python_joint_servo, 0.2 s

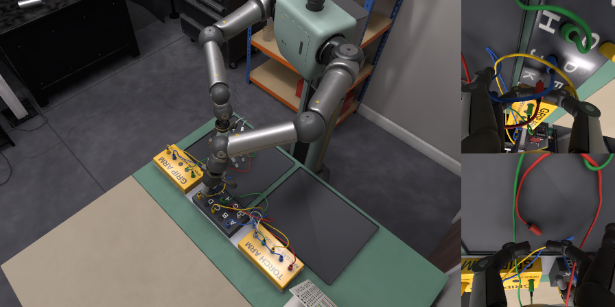R joints 84 -4 -97 72 -71 -10 49, 549 136 54, 16 15 -98, -44 90 7, 23, tips 0 -21 129, 23 102 129, 0 19 131, -23 103 129. L joints 90 37 -103 66 -66 15 -28, 663 263 77, 8 -25 -97, 86 50 -6, 8, tips 0 15 129, 23 -77 145, 0 -10 131, -23 -78 145. Torso joints 807. Base. Camera 914 938 1271, -27 -52 -81, -88 47 -1
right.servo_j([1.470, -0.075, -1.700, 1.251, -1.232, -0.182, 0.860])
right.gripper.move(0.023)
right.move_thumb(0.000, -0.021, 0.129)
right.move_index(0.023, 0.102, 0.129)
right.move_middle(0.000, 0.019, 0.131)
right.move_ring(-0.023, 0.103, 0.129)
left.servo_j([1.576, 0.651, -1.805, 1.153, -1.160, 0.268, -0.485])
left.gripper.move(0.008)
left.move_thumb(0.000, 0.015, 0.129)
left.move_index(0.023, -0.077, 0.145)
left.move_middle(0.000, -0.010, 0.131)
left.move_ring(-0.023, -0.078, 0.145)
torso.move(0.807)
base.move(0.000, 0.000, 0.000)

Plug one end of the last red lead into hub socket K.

right.move_index(0.023, 0.102, 0.130)
right.move_ring(-0.023, 0.102, 0.129)
left.servo_j([1.566, 0.646, -1.806, 1.146, -1.151, 0.265, -0.487])
left.gripper.move(0.000)
left.move_thumb(0.000, -0.003, 0.116)
left.move_middle(0.000, 0.019, 0.108)
